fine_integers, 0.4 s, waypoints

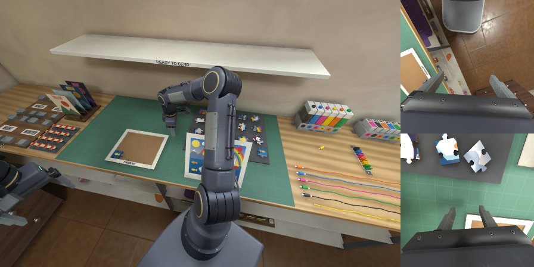R 474 -425 61, 0 0 -100, -61 79 0, 56. L 436 88 240, 0 0 -100, 0 100 0, 110. Base. Head -53 49. Camera 20 -64 674, 39 -53 -75, -80 -60 0
47398,-42469,6073,-10083,29714,32,5648,43646,8818,23956,3,-31392,-10,11000,0,0,0,-9267,8514

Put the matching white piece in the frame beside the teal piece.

39036,-52963,6027,-11328,29320,35,5648,43633,8785,23960,2,-31406,-6,11000,3,4,6,-9265,8513
